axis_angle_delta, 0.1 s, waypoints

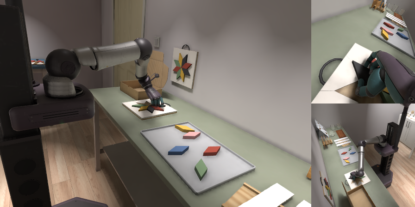R 633 182 16, 27 -1 -96, 4 -100 2, 23, tips 16 21 107, 17 72 108, 6 45 63, -10 43 56, -22 42 51. Base. Camera -48 -748 465, 54 76 -35, 83 -55 8

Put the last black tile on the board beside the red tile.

position: 0.1 -0.1 -0.1; gripper: 0.8; thumb: 0.1 0.4 -0.1; index: 0.1 -0.4 -0.1; middle: 0.0 0.0 0.0; ring: -0.1 0.0 0.1; little: 0.0 0.0 0.0
base: 0.0 0.0 0.0
